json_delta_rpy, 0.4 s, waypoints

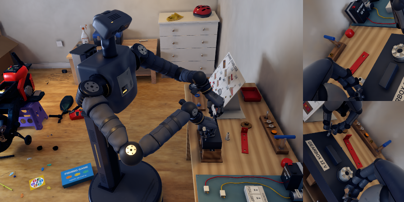R 548 -7 150, 0 0 -100, 69 73 0, 5, tips 15 35 124, 24 57 125, 6 54 126, -10 42 56, -22 42 51. L 549 164 149, 0 0 -100, -99 15 0, 6, tips 15 -35 125, 24 -56 125, 6 -56 125, -10 -42 58, -21 -41 53. Base. Camera 744 -943 990, -38 74 -56, 90 42 -6

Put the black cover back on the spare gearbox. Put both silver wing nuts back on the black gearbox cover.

{"right": {"position": {"x": 3.7, "y": -0.1, "z": -10.6}, "rotation": {"roll": 0.1, "pitch": 0.0, "yaw": 0.1}, "grip": 0.00, "thumb": {"thumb_x": 0.1, "thumb_y": 9.5, "thumb_z": -3.0}, "index": {"index_x": -1.1, "index_y": -5.2, "index_z": -1.8}, "middle": {"middle_x": -0.4, "middle_y": -5.1, "middle_z": -2.3}, "ring": {"ring_x": -0.1, "ring_y": 0.2, "ring_z": -0.1}, "little": {"little_x": 0.3, "little_y": 0.0, "little_z": -0.1}}, "left": {"position": {"x": 2.7, "y": 2.3, "z": -10.2}, "rotation": {"roll": 0.3, "pitch": 0.0, "yaw": 0.4}, "grip": 0.00, "thumb": {"thumb_x": 0.5, "thumb_y": -7.6, "thumb_z": -1.9}, "index": {"index_x": -1.0, "index_y": 3.6, "index_z": -1.0}, "middle": {"middle_x": -0.1, "middle_y": 3.0, "middle_z": -1.3}, "ring": {"ring_x": -0.1, "ring_y": -0.1, "ring_z": -0.3}, "little": {"little_x": 0.5, "little_y": -0.2, "little_z": -0.3}}}
